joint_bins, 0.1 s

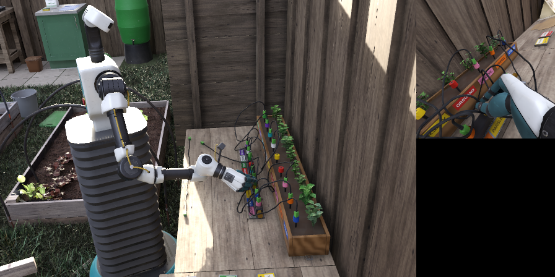R joints -7 35 85 -30 -33 146, 484 -517 76, 86 7 -50, 9 -100 1, 0, tips 22 33 126, 18 47 124, 6 45 63, -11 43 56, -22 42 51. Torso joints 420. Base. Camera -161 -1841 1066, 29 84 -47, 93 -35 -6

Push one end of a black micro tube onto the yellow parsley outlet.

128 129 134 134 123 122 0 128 128 128 128 128 128 128 128 128 128 128 128 128 128 128 128 128 128 128
